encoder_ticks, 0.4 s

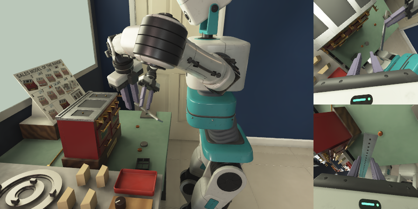R joints 82 80 -104 123 119 -41 67, 362 -169 145, 9 72 -69, -69 -46 -56, 35. L joints 130 53 -118 123 -55 63 25, 357 121 283, -2 -40 -92, -54 -77 34, 32. Torso joints 368. Base. Camera 169 871 592, 11 -92 -38, -99 -12 -1
2980,2953,868,3442,3398,1578,2808,35,3523,2657,707,3449,1423,2763,2337,32,368,0,0,2048

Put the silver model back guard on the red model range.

2926,3026,898,3419,3544,1560,2467,0,3374,2510,741,3411,1422,2575,2363,32,369,0,0,2048
